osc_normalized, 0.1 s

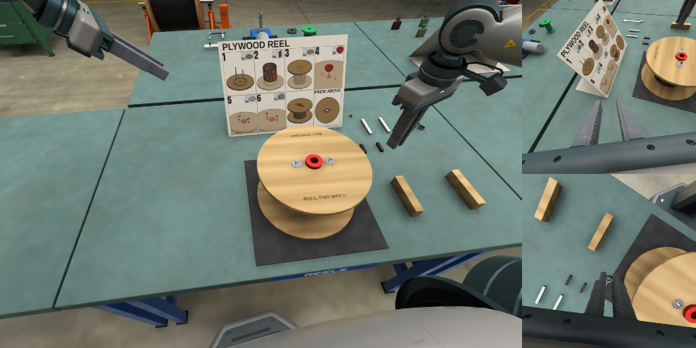R 447 -455 1038, 0 -1 -100, -25 97 -1, 12. L 689 70 1171, 20 -64 -74, -95 -30 0, 29. Base. Camera 128 -21 1447, 59 -16 -79, -26 -97 0

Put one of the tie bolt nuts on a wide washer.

[0.001, 0.116, 0.012, -0.001, 0.005, 0.115, 1.00, 0.000, 0.000, 0.000, 0.000, 0.000, 0.000, 0.55, 0.000, 0.000, 0.000]
